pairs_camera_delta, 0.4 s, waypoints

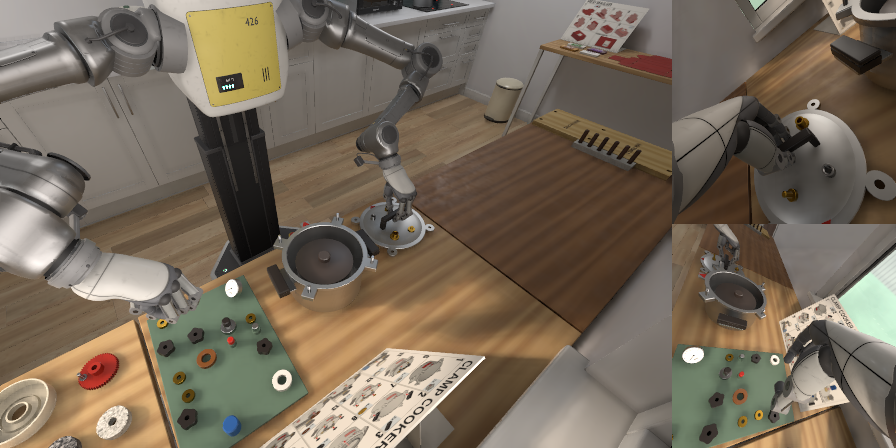R -274 142 514, -2 71 71, 100 -1 4, 19, tips 16 26 122, 17 75 123, 7 47 80, -11 43 71. L 178 -31 949, -2 71 71, -61 -57 55, 12, tips 16 -37 134, 26 -65 136, 7 -65 135, -11 -44 63. Base. Camera 703, 2 -71 -71

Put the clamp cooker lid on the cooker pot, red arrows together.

R: position x=+0 y=+0 z=+0 grip=+1 thumb thumb_x=+0 thumb_y=-1 thumb_z=-1 index index_x=+0 index_y=+0 index_z=+0 middle middle_x=+0 middle_y=+0 middle_z=+0 ring ring_x=+0 ring_y=+0 ring_z=+0 | L: position x=+0 y=-2 z=-2 rotation rx=+0.0 ry=+0.1 rz=+0.2 grip=-12 thumb thumb_x=+4 thumb_y=-32 thumb_z=-15 index index_x=-3 index_y=+19 index_z=-7 middle middle_x=-1 middle_y=+15 middle_z=-8 ring ring_x=+0 ring_y=-3 ring_z=-3 | base forward=+0 left=+0 turn_left=+0.0
